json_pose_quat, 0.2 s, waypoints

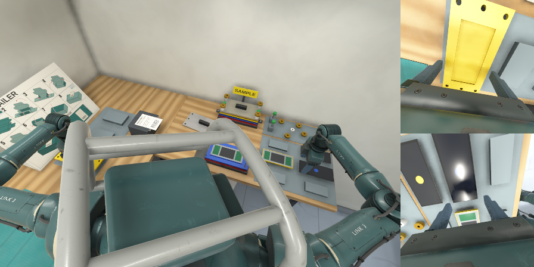R 525 -414 902, -1 0 -100, -100 6 1, 75. L 337 551 899, 0 0 -100, 100 -9 0, 110. Base. Camera -26 -53 1654, 62 13 -77, 23 -97 2
{"right": {"position": [0.525, -0.414, 0.902], "rotation": [0.005, 0.687, -0.727, -0.002], "gripper": 0.075}, "left": {"position": [0.337, 0.551, 0.899], "rotation": [0.001, 0.737, 0.676, -0.002], "gripper": 0.110}, "base": [0.000, 0.000, 0.000]}

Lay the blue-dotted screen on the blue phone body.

{"right": {"position": [0.526, -0.463, 0.890], "rotation": [0.005, 0.680, -0.733, -0.002]}, "left": {"rotation": [-0.001, 0.740, 0.673, 0.000]}}
